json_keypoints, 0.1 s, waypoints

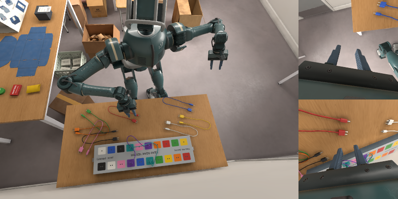R 392 -230 125, 38 15 -92, 24 94 25, 32. L 315 398 256, 35 13 -93, -53 -79 -31, 42. Base. Camera 697 -267 1045, -37 18 -91, 36 93 4
{"right": {"points": [347.4, -247.6, 235.0, 386.3, -254.4, 118.7, 398.7, -205.7, 131.6]}, "left": {"points": [273.0, 382.3, 367.4, 298.4, 372.9, 246.4, 331.1, 422.3, 265.5]}, "base": [0.0, 0.0, 0.000]}

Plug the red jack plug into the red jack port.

{"right": {"points": [341.5, -238.9, 229.3, 381.3, -245.9, 113.4, 382.6, -194.9, 122.4]}, "left": {"points": [272.2, 382.2, 367.8, 297.6, 372.8, 246.8, 330.3, 422.2, 265.8]}, "base": [0.6, -0.2, 0.000]}
